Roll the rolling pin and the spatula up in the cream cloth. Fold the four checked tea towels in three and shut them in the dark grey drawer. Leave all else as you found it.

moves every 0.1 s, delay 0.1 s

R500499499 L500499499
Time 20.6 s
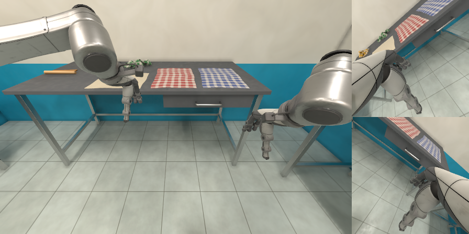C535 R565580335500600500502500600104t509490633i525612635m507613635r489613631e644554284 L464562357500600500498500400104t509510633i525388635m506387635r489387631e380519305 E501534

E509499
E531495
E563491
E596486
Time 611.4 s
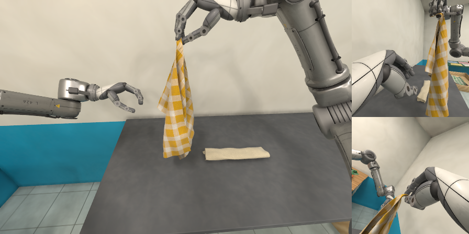C533 R506505365436576511425435513000t518546633i525561635m506562635r489556631e608546325 L462562375574563476439547436029t515472634i524427635m506427635r489426631e379516296 E495532

Rt502524488 L512488499486495502500e506494502
Rt502524489 L511489500487494502500
Rt502524489 L511489500487494502500
Rt502524489 L511489499486495502500e509493504
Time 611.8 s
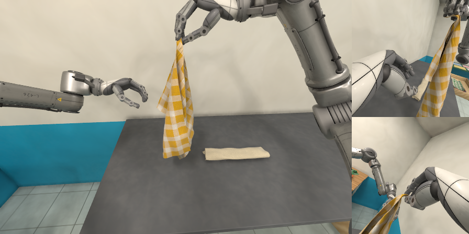C533 R506505365436576511425435513000t518546633i525561635m506562635r489556631e608546325 L467557375575559469444531423029t515472634i524427635m506427635r489426631e382511296 E495532

Rt502524489 L511490499486495502500e506497504
Rt502524488 L509491500487494502500i500499500e506497504
Rt502524488 L507492500487494502500i501500500e508494503
Rt502524488 L507493499486495501500e511491503
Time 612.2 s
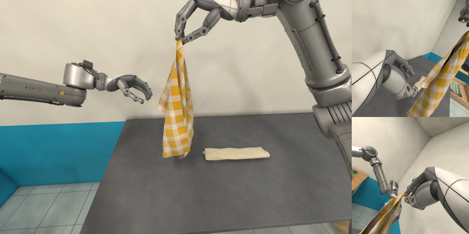C533 R506505365436576511425435513000t518546633i525561635m506562635r489556631e607546325 L471553375576554463450513414029t515472634i524427635m506427635r489426631e384508296 E495532

Rt502524489 L506494499487495501500i500501500
Rt502524489 L506495499487494502500
Rt502524489 L503496499490496502500
Rt502524489
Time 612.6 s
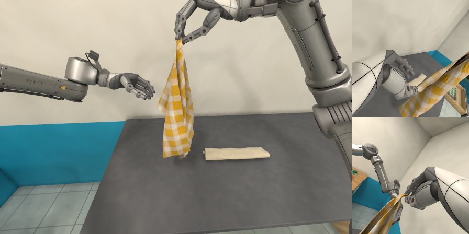C533 R506504365436576511425435513000t518546633i525561635m506562635r489556631e607545325 L474551375578548459457493410029t515472634i525427635m506427635r489426631e388502296 E495532

Rt502524488
Rt502524488
Rt502524488
Rt502524489
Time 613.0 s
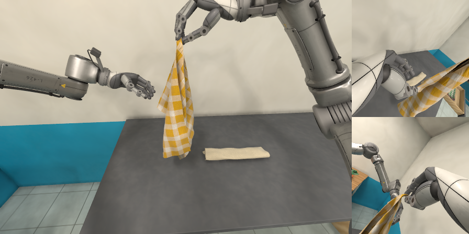C533 R506504365436576511425435513000t518546633i525561635m506562635r489556631e607545325 L474550375578547458458489410029t515472634i525428635m506427635r489426631e389501296 E495532

Rt502524489 L501499498
Rt502524489 L501499497
Rt502524489
Rt502524488
Rt502524488
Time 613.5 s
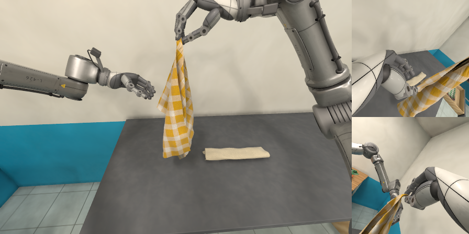C533 R506504365436576511425435513000t518546633i525561635m506562635r489556631e607545325 L475550375578547458458490410029t515472634i525428635m506427635r489426631e389501296 E495532

Rt502524488
Rt502524489 L501500498t500499500r500501500
Rt502524489 L505502497m500501500
Rt502524489 L510505495i500499500m501500500
Rt502524489 L514507493i500501500m500501500
Rt502524488 L516509492r500501500
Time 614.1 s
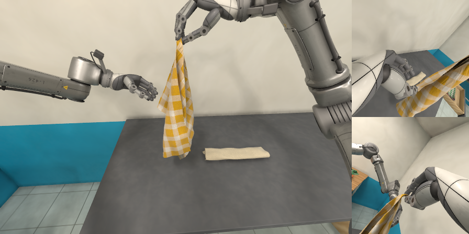C533 R506504365436576511425435513000t518546633i525561635m506562635r489556631e607545325 L478552374578547458458490410028t515471634i525427635m507427635r489427631e389501297 E495532

Rt502524488 L515508492t500496499
Rt502524488 L514508492t500498500i500501500m500502500r500501500
Rt502524489 L512506492t500498500m500501500r500501500
Rt502524489 L510505492t500493498i500504499m500502499r500502500
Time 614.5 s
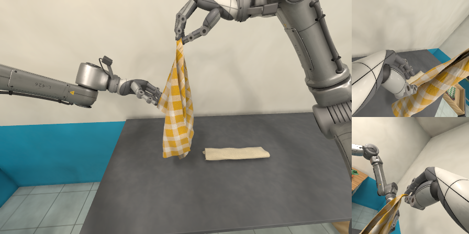C533 R506504365436576511425435513000t518546633i525561635m506562635r489556631e607545325 L484556371578547458458489410024t515469634i525429635m506429635r489428631e390503298 E495532

Rt502524489 L508504493t500501500i500499500m500500501
Rt502524489 L508504493t500495499i500503500m500502500r500502500
Rt502524488 L506503494t499503501i500499501m500501500
Rt502524488 L504502496t500499500i500501500m500502499
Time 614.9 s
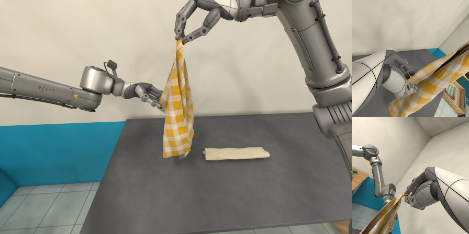C533 R506504365436576511425435513000t518546633i525561635m506562635r489556631e607545325 L488558368578547458458490410019t516465633i525431635m506430635r489430631e389504299 E495532

Rt502524488 Lt501490497i499505498m500504498
Rt502524489 Lt500501500i500501500m500501500
Rt502524489 Lt500498500i500502500r500503500
Rt502524489 Lt500493498i500505499m500501500
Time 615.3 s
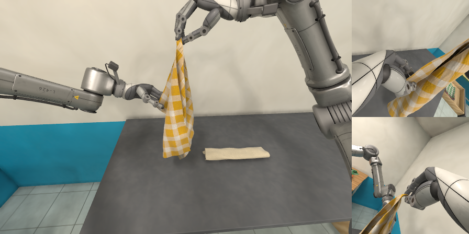C533 R506504365436576511425435513000t518546633i525561635m506562635r489556631e607545325 L488559368578547458458490410014t517463633i524433635m506433634r489431631e389505299 E495532

Rt502524489 Lt500501501i500501500m500502500
Rt502524488 Lt499500500i500501500m500501500
Rt502524488 Lt500491497i499505498m500503499
Rt502524488 Lt499502501i500499501m500499501
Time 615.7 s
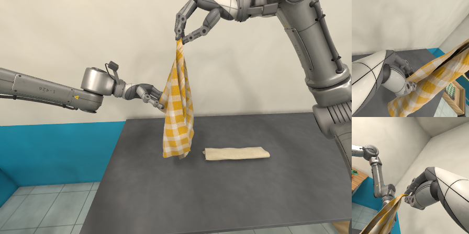C533 R506504365436576511425435513000t518546633i525561635m506562635r489556631e607546325 L488559368578547458458490410010t517461633i524436634m506434635r489434631e389505299 E495532

Rt502524489 Lt500496499i500502500m500501500r500502500
Rt502524489 Lt498508503i501496502m500500501r500501500
Rt502524489 Li501498501m500500501r500502500
Rt502524489 Lt500494498i500504499m500502499r500504500
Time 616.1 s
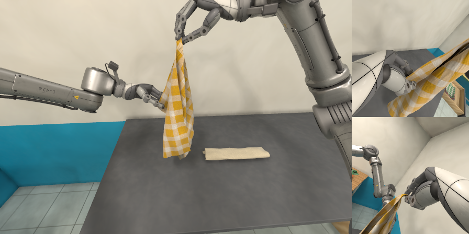C533 R506504365436576511425435513000t518546633i525561635m506562635r489556631e607545325 L488559368578547458458490410009t517460633i525436635m506435635r489435631e389505299 E495532

Rt502524488 Lt500500501i500501500m500501500r500501500
Rt502524488 Lt500501500i500501500m500501500r500502500
Rt502524488 Lt500497499i500502500m500501500
Rt502524489 Lt500500501i500500501m500501500
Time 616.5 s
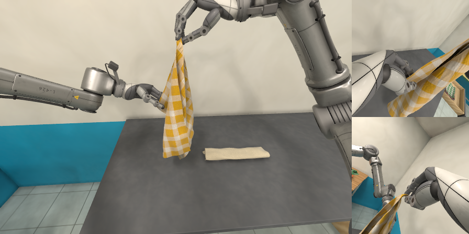C533 R506504365436576511425435513000t518546633i525561635m506562635r489556631e607545325 L488559368578547458458490410008t517461634i525437635m506436635r489438631e389505299 E495532

Rt502524489 Lt499500500i499500500
Rt502524489 Lt501491497i499506498m500504499
Rt502524489 Lt500501500i500502500m500501500
Rt502524488 Lt500500502i501503501m500504501r500504500
Rt502524488 Li500503501m500504501
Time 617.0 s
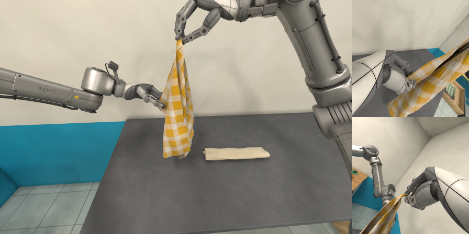C533 R506504365436576511425435513000t518546633i525561635m506562635r489556631e607545325 L488559368578547458458490410001t518456633i524440635m506439635r489438631e389505299 E495532

Rt502524488 Lt500497500i500505500m500505500r500505500
Rt502524489 Lt501494499i500506499m500506499r500505500
Rt502524489 Lt501493499i500507498m500506499r500505500
Rt502524489 Lt500498499m500506499r500505500
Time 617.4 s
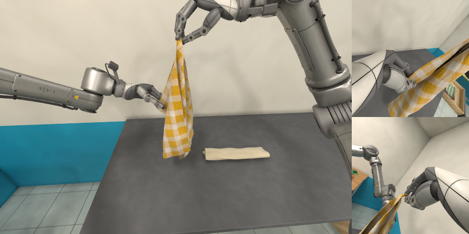C533 R506504365436576511425435513000t518546633i525561635m506562635r489556631e607545325 L488559368578547458458490410000t517458635i525443636m507443636r489444631e389505299 E495532

Rt502524489 Lt501489497i498507498m500504498
Rt502524488 Lt503477492i496512496m499507496
Rt502524488 Lt504467486i495517493m499509495
Rt502524488 Lt504467485i495518492
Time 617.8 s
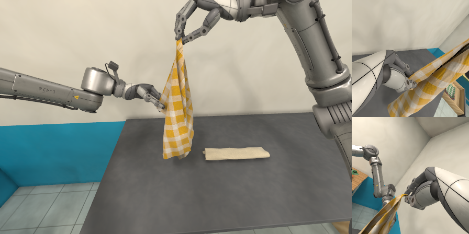C533 R506504365436576511425435513000t518546633i525561635m506562635r489556631e607546325 L488559368578547458458490410000t517458636i525445636m507444636r489449631e389505299 E495532

Rt502524489 Lt504467485m499510494
Rt502524489 Lt504467485
Rt502524489 Lt504468485
Rt502524489 Lt504468486m500511495
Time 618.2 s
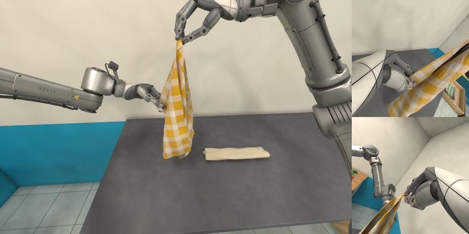C533 R506504365436576511425435513000t518546633i525561635m506562635r489556631e607546325 L488559368578547458458490410000t517456635i527446636m505444636r489449631e389505299 E495532

Rt502524488 Lt504468486
Rt502524488 Lt504469486
Rt502524488 Lt504469486
Rt502524489 Lt504469486
Rt502524489 Lt504469486
Rt502524489 Lt504469485e507495502
